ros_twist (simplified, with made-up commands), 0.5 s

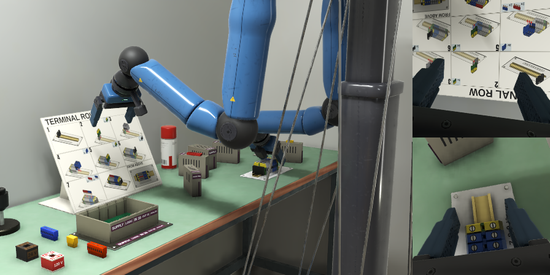R 358 -395 39, 1 -71 -71, -100 -1 0, 62. L 532 216 248, 63 -23 -74, 34 94 0, 94. Base. Camera -564 1248 490, 59 -79 -20, -80 -60 0

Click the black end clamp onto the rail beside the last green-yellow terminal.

right_twist: {linear: {x: 0.001, y: 0.001, z: 0.027}, angular: {x: 0.00, y: 0.00, z: 0.00}}
right_gripper: {position: 0.062}
left_twist: {linear: {x: 0.000, y: 0.000, z: 0.000}, angular: {x: 0.00, y: 0.00, z: 0.00}}
left_gripper: {position: 0.094}
cmd_vel: {linear: {x: 0.000, y: 0.000}, angular: {z: 0.000}}
